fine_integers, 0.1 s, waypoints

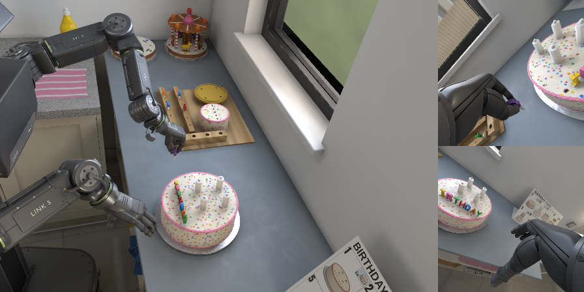R 462 -260 1132, 0 0 -100, 100 0 0, 81, tips 13 -10 103, 18 89 104, 3 90 105, -11 90 102, -24 88 86. L 547 114 1032, 2 1 -100, -96 -26 -2, 0, tips 13 -30 104, 14 -47 105, 6 -37 56, -8 -35 50, -18 -33 45. Base. Camera 564 -818 1909, 10 74 -67, 99 -2 12
46204,-26020,113238,22230,22195,14,8060,1255,-1038,10328,1775,8900,10427,331,8963,10528,-1054,8991,10217,-2366,8785,8576,54710,11443,103238,-24807,18931,-98,0,1253,-3019,10410,1350,-4670,10537,551,-3667,5606,-799,-3459,5014,-1768,-3291,4539,0,0,0

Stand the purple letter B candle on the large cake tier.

46199,-26018,113227,22232,22199,-16,8060,1252,-1034,10329,1776,8898,10428,329,8961,10529,-1056,8989,10218,-2367,8783,8577,55143,6741,103779,-25201,18815,76,0,1307,-3658,10221,1425,-4072,10330,544,-3655,5656,-805,-3470,5004,-1746,-3291,4528,21,-20,-1
